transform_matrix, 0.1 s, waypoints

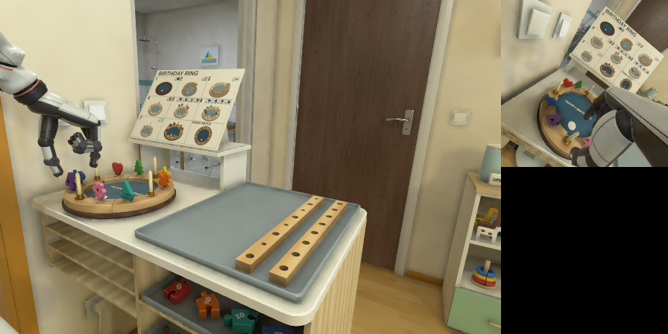R 454 380 136, 5 1 -100, 100 0 5, 45, tips 21 21 176, 21 112 178, 9 62 105, -14 57 94, -30 56 84. Base. Camera 53 -385 326, 84 49 -24, 51 -86 4
matrix: -0.002 0.999 0.051 0.454 1.000 0.002 0.009 0.380 0.009 0.051 -0.999 0.136; gripper: 0.045; thumb: 0.021 0.021 0.176; index: 0.021 0.112 0.178; middle: 0.009 0.062 0.105; ring: -0.014 0.057 0.094; little: -0.030 0.056 0.084
base: 0.000 0.000 0.000

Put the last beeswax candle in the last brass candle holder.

matrix: -0.003 0.999 0.048 0.457 1.000 0.003 0.002 0.360 0.002 0.048 -0.999 0.161; gripper: 0.044
